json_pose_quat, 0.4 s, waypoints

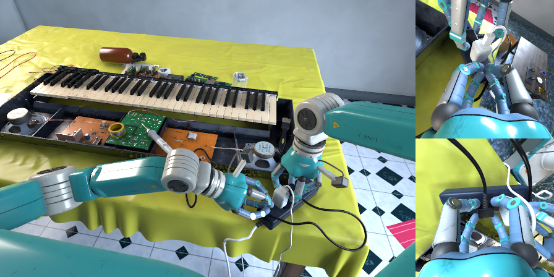R 458 -328 57, -5 1 -100, 0 100 1, 31, tips 0 -20 121, 23 0 123, 0 25 123, -23 0 123. L 405 -266 55, 15 -85 -50, -34 -52 79, 8, tips 0 11 123, 11 0 123, 0 -10 123, -11 0 123. Camera 36 -194 559, 74 13 -66, 18 -98 2
{"right": {"position": [0.458, -0.328, 0.057], "rotation": [0.023, -0.001, -1.000, -0.004], "gripper": 0.031, "thumb": [0.000, -0.020, 0.121], "index": [0.023, 0.000, 0.123], "middle": [0.000, 0.025, 0.123], "ring": [-0.023, 0.000, 0.123]}, "left": {"position": [0.405, -0.266, 0.055], "rotation": [0.477, 0.859, -0.114, 0.149], "gripper": 0.008, "thumb": [0.000, 0.011, 0.123], "index": [0.011, 0.000, 0.123], "middle": [0.000, -0.010, 0.123], "ring": [-0.011, 0.000, 0.123]}}

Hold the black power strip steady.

{"right": {"position": [0.458, -0.328, 0.063], "rotation": [0.023, -0.007, -1.000, -0.006], "gripper": 0.033, "thumb": [0.000, -0.019, 0.121], "index": [0.024, 0.000, 0.123], "middle": [0.000, 0.027, 0.123], "ring": [-0.024, 0.000, 0.122]}, "left": {"position": [0.405, -0.267, 0.052], "rotation": [0.478, 0.857, -0.117, 0.149], "gripper": 0.016, "index": [0.010, 0.000, 0.123], "middle": [0.000, -0.019, 0.126], "ring": [-0.010, 0.000, 0.123]}}
